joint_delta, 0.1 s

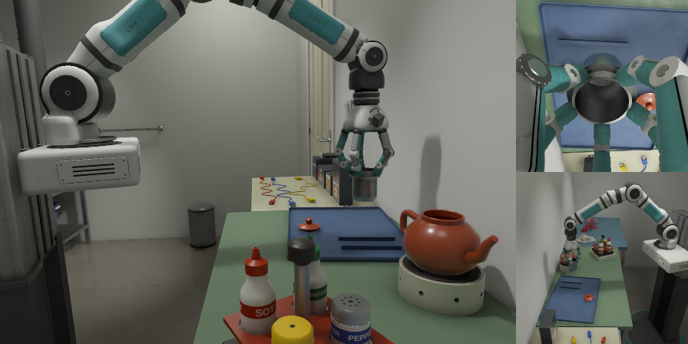R joints 11 41 81 0 58 -116, 676 -121 205, 0 0 -100, -26 97 0, 51, tips 0 -35 146, 33 -10 145, 19 27 145, -19 26 145, -32 -10 146. Torso joints 779. Base. Camera 182 -820 348, 30 94 -17, 95 -31 -4

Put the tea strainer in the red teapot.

R546508462497531456485t500509497i487504495m492489495r507489495l514504495
